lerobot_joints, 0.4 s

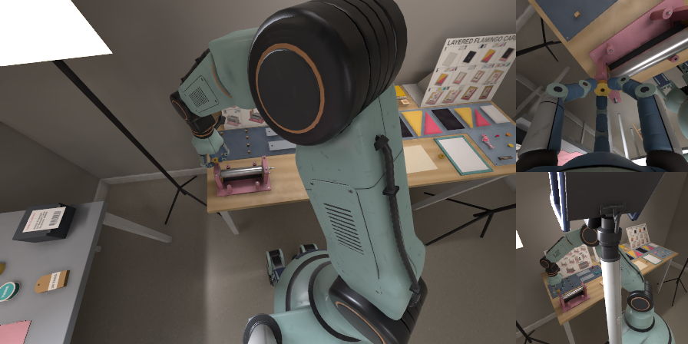R joints -36 28 96 -6 50 -167, 403 307 145, -1 0 -100, -89 -45 1, 18, tips 0 -16 146, 15 9 146, -15 8 145. Torso joints 267. Base. Camera 37 201 694, 47 -7 -88, -14 -99 0
{"j1.pos": -36.5, "j2.pos": 27.9, "j3.pos": 96.3, "j4.pos": -6.0, "j5.pos": 49.6, "j6.pos": -166.7, "grip.pos": 13, "thumb_x.pos": 0.0, "thumb_y.pos": -16.3, "thumb_z.pos": 145.6, "index_x.pos": 15.4, "index_y.pos": 8.6, "index_z.pos": 145.7, "middle_x.pos": -15.2, "middle_y.pos": 8.2, "middle_z.pos": 145.3, "t1.pos": 267.2, "forward.pos": 0.0, "left.pos": 0.0, "turn_left.pos": 0.0}

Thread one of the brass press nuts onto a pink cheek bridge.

{"j1.pos": -36.4, "j2.pos": 28.0, "j3.pos": 96.6, "j4.pos": -6.0, "j5.pos": 49.0, "j6.pos": -166.8, "grip.pos": 2, "thumb_x.pos": 0.0, "thumb_y.pos": -5.5, "thumb_z.pos": 140.6, "index_x.pos": -1.0, "index_y.pos": 0.3, "index_z.pos": 136.1, "middle_x.pos": -1.7, "middle_y.pos": 1.0, "middle_z.pos": 137.7, "t1.pos": 267.2, "forward.pos": 0.0, "left.pos": 0.0, "turn_left.pos": 0.0}
